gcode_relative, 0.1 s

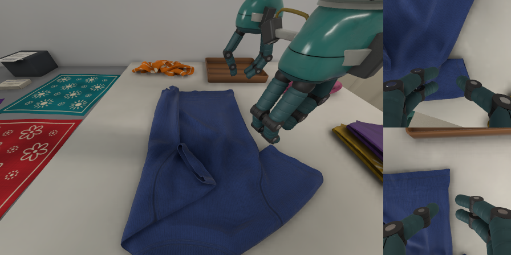R 555 -133 897, 7 3 -100, 2 -100 -3, 23, tips 0 -20 146, 12 19 147, -12 19 147. L 346 -141 893, 3 -4 -100, 40 -91 5, 24, tips 0 22 145, 12 -20 147, -12 -20 146. Base. Head 0 45. Camera 190 0 1047, 71 0 -71, 0 -100 0

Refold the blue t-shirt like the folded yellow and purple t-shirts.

T1 G91 G1 X6.4 Y1.8 Z-4.7 A-0.6 B-0.2 C0.1 S22.4
T2 G91 G1 X-4.6 Y-11.3 Z-6.0 A-0.1 B0.3 C0.6 S24.2
